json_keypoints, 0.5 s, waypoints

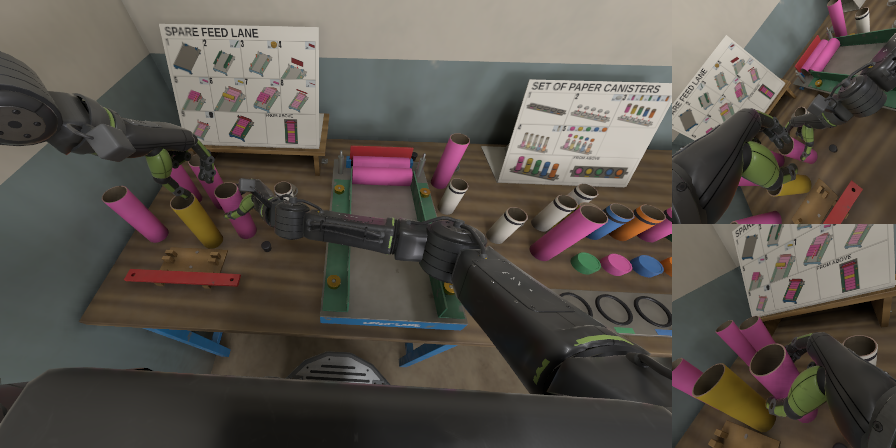R 479 284 128, 0 86 -50, 100 0 0, 59, tips 15 11 124, 23 85 126, 6 84 126, -10 41 66, -21 39 60. L 391 271 289, -1 0 -100, -91 42 1, 30, tips 15 -24 124, 23 -69 125, 6 -69 125, -10 -40 66, -21 -39 60. Base. Head 3 55. Camera 95 8 607, 57 3 -82, 5 -100 0
{"right": {"points": [479.8, 179.8, 188.2, 439.6, 283.3, 127.9, 518.9, 283.7, 127.7], "thumb": [15.1, 10.6, 124.3], "index": [23.4, 85.4, 125.6], "middle": [6.1, 84.4, 125.7], "ring": [-9.7, 40.5, 65.9], "little": [-21.0, 38.9, 59.7]}, "left": {"points": [392.5, 270.7, 409.0, 368.4, 281.5, 289.3, 413.8, 260.7, 288.8], "thumb": [14.6, -24.2, 124.1], "index": [23.3, -68.9, 125.0], "middle": [6.3, -69.3, 125.3], "ring": [-9.8, -39.9, 65.5], "little": [-21.2, -39.3, 59.6]}, "base": [0.0, 0.0, 0.000], "head": [0.051, 0.958]}

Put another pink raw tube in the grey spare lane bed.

{"right": {"points": [479.7, 179.4, 188.6, 444.6, 283.0, 128.3, 513.6, 283.3, 128.1], "thumb": [15.1, 12.6, 124.3], "index": [23.4, 76.5, 125.6], "middle": [6.1, 80.4, 124.8], "ring": [-9.8, 39.8, 64.9], "little": [-20.8, 38.8, 59.8]}, "left": {"points": [392.4, 270.5, 409.5, 368.5, 281.3, 289.7, 413.8, 260.6, 289.2], "thumb": [14.7, -24.2, 124.1], "middle": [6.4, -69.3, 125.2], "ring": [-9.9, -39.9, 65.6], "little": [-20.6, -39.5, 58.8]}}
